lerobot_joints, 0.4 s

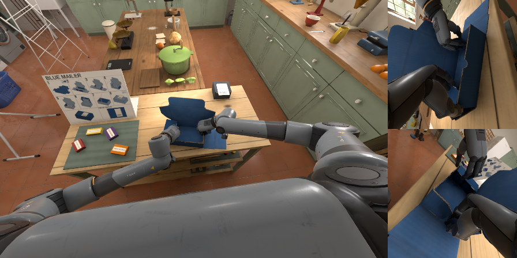R joints 34 55 -71 101 65 -29 -28, 492 -121 799, 13 -3 -99, 25 97 0, 0, tips 16 36 123, 24 48 124, 6 49 124, -13 50 120. L joints 17 42 -68 112 -14 -56 30, 468 71 852, 37 32 -87, -67 74 -1, 48, tips 17 -13 124, 26 -78 125, 6 -76 123, -15 -72 121. Torso joints 754. Head -8 59. Camera 113 -10 1494, 52 -7 -85, -14 -99 0
{"right_j1.pos": 34.5, "right_j2.pos": 54.8, "right_j3.pos": -71.4, "right_j4.pos": 101.4, "right_j5.pos": 65.1, "right_j6.pos": -29.1, "right_j7.pos": -28.3, "right_grip.pos": 0, "right_thumb_x.pos": 16.3, "right_thumb_y.pos": 35.7, "right_thumb_z.pos": 123.0, "right_index_x.pos": 23.6, "right_index_y.pos": 48.1, "right_index_z.pos": 123.9, "right_middle_x.pos": 5.6, "right_middle_y.pos": 49.3, "right_middle_z.pos": 123.6, "right_ring_x.pos": -12.9, "right_ring_y.pos": 50.0, "right_ring_z.pos": 119.9, "left_j1.pos": 16.8, "left_j2.pos": 41.8, "left_j3.pos": -67.5, "left_j4.pos": 111.5, "left_j5.pos": -13.5, "left_j6.pos": -56.4, "left_j7.pos": 29.9, "left_grip.pos": 50, "left_thumb_x.pos": 17.2, "left_thumb_y.pos": -12.9, "left_thumb_z.pos": 124.0, "left_index_x.pos": 26.4, "left_index_y.pos": -78.3, "left_index_z.pos": 124.9, "left_middle_x.pos": 5.6, "left_middle_y.pos": -76.1, "left_middle_z.pos": 123.0, "left_ring_x.pos": -14.8, "left_ring_y.pos": -72.1, "left_ring_z.pos": 121.0, "t1.pos": 754.1, "pan.pos": -8.0, "tilt.pos": 58.8}

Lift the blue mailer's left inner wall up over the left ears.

{"right_j1.pos": 34.4, "right_j2.pos": 54.0, "right_j3.pos": -72.0, "right_j4.pos": 99.8, "right_j5.pos": 65.5, "right_j6.pos": -28.9, "right_j7.pos": -29.3, "right_grip.pos": 0, "right_thumb_x.pos": 22.7, "right_thumb_y.pos": 73.9, "right_thumb_z.pos": 102.3, "right_index_x.pos": 21.5, "right_index_y.pos": 26.9, "right_index_z.pos": 112.0, "right_middle_x.pos": 5.6, "right_middle_y.pos": 39.2, "right_middle_z.pos": 117.4, "right_ring_x.pos": -12.9, "right_ring_y.pos": 47.7, "right_ring_z.pos": 118.9, "left_j1.pos": 15.5, "left_j2.pos": 43.6, "left_j3.pos": -66.1, "left_j4.pos": 111.8, "left_j5.pos": -12.5, "left_j6.pos": -51.8, "left_j7.pos": 31.2, "left_grip.pos": 33, "left_thumb_x.pos": 16.3, "left_thumb_y.pos": -18.3, "left_thumb_z.pos": 123.9, "left_index_x.pos": 26.4, "left_index_y.pos": -76.1, "left_index_z.pos": 124.4, "left_middle_x.pos": 5.6, "left_middle_y.pos": -76.5, "left_middle_z.pos": 124.5, "left_ring_x.pos": -14.9, "left_ring_y.pos": -72.0, "left_ring_z.pos": 121.1, "t1.pos": 752.9, "pan.pos": -8.0, "tilt.pos": 58.8}
